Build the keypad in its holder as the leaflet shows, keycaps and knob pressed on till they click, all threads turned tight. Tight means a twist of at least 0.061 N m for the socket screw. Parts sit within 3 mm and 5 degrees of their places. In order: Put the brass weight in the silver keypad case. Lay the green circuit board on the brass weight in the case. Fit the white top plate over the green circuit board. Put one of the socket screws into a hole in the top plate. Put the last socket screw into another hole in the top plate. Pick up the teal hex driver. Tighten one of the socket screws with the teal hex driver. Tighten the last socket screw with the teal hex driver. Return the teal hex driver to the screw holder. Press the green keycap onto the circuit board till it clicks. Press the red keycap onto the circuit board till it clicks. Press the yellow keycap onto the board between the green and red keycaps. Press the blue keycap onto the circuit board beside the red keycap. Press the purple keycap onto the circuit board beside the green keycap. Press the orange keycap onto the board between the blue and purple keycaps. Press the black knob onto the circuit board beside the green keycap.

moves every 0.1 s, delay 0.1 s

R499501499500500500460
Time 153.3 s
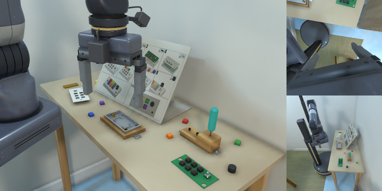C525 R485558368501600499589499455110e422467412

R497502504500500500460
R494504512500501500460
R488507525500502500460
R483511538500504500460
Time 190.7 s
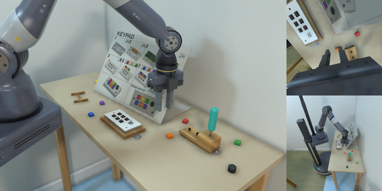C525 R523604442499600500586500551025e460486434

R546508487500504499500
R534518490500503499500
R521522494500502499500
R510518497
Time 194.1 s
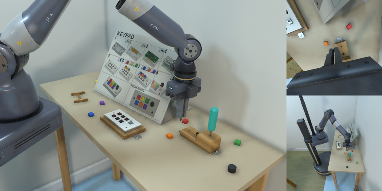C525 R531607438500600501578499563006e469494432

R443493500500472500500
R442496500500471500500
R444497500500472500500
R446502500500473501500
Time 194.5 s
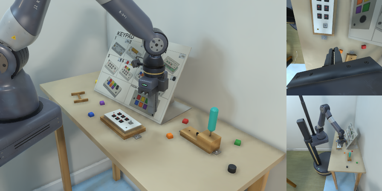C525 R507604438501600500545499589006e455481432

R452509499500476501500
R465519499500482501500
R478524500500489500500
R489521500500495500500
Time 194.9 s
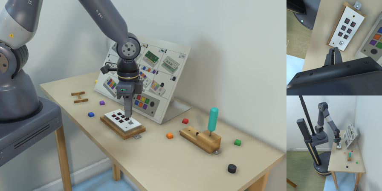C525 R489609438500600500515500599006e448477432

R495514499
R498507499
R500502499
hold
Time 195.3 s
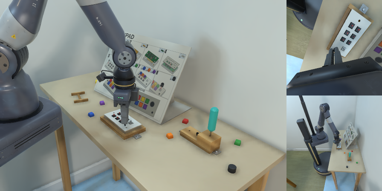C525 R487614439500600500513500599006e452479433

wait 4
R500501499
R501502499
R502503499
R502504499
R501504499
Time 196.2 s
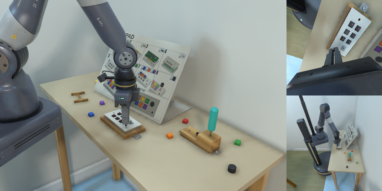C525 R488615439500600500513500599006e453480433

R500504499
R499503499
hold
R499502500
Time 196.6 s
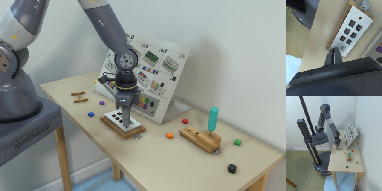C525 R488617438500600500513500599006e454481433

R499503500
R499504499
R499504499
R500504499
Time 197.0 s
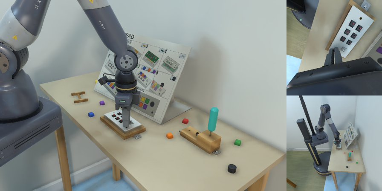C525 R488618439500600500513500599006e455481433

R500504499
R499500499
hold
hold
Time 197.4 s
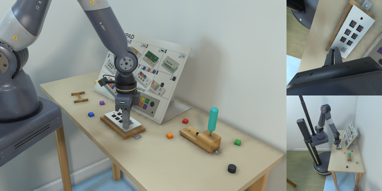C525 R488618439500600500513500599006e456482433

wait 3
R500500499500502500500
R500501499500512500500
R500501499500525500500
R500501499500540500500
R500501499500553500500
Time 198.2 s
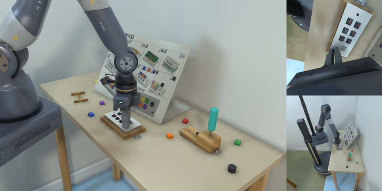C525 R488618439500600500531500595006e456482433

R500501499500558500500
R500501499500558500500
R499501499499559500500
R499501499499559500500
